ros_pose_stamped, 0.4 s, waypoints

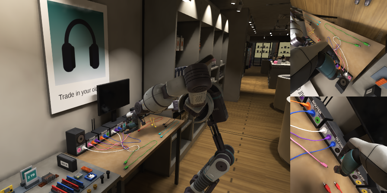R 751 -26 91, 19 -27 -94, 94 32 9, 16, tips 22 33 153, 23 84 155, 9 55 93. L 457 484 265, 75 37 -56, -1 84 54, 17, tips 21 -32 153, 23 -84 155, 9 -55 93. Base. Camera -321 1540 835, 49 -84 -24, -86 -50 1
right_pose: {position: {x: 0.7515, y: -0.0258, z: 0.0911}, orientation: {x: 0.581, y: 0.796, z: -0.056, w: 0.158}}
right_gripper: {position: 0.0161}
right_thumb: {thumb_x: 0.0218, thumb_y: 0.0327, thumb_z: 0.1527}
right_index: {index_x: 0.0229, index_y: 0.0839, index_z: 0.1545}
right_middle: {middle_x: 0.0089, middle_y: 0.0547, middle_z: 0.0930}
left_pose: {position: {x: 0.4568, y: 0.4841, z: 0.2651}, orientation: {x: 0.110, y: 0.876, z: 0.258, w: 0.393}}
left_gripper: {position: 0.0166}
left_thumb: {thumb_x: 0.0212, thumb_y: -0.0322, thumb_z: 0.1528}
left_index: {index_x: 0.0228, index_y: -0.0836, index_z: 0.1545}
left_middle: {middle_x: 0.0087, middle_y: -0.0548, middle_z: 0.0927}
base: {forward: 0.0000, left: 0.0000, turn_left: 0.000}

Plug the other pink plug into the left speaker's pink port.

right_pose: {position: {x: 0.7430, y: -0.0071, z: 0.0525}, orientation: {x: 0.577, y: 0.782, z: -0.091, w: 0.216}}
right_gripper: {position: 0.0149}
right_thumb: {thumb_x: 0.0215, thumb_y: 0.0340, thumb_z: 0.1531}
right_index: {index_x: 0.0230, index_y: 0.0819, index_z: 0.1555}
right_middle: {middle_x: 0.0088, middle_y: 0.0543, middle_z: 0.0927}
left_pose: {position: {x: 0.4574, y: 0.4841, z: 0.2645}, orientation: {x: 0.110, y: 0.876, z: 0.258, w: 0.393}}
left_gripper: {position: 0.0158}
left_thumb: {thumb_x: 0.0209, thumb_y: -0.0322, thumb_z: 0.1526}
left_index: {index_x: 0.0232, index_y: -0.0839, index_z: 0.1546}
left_middle: {middle_x: 0.0087, middle_y: -0.0549, middle_z: 0.0929}
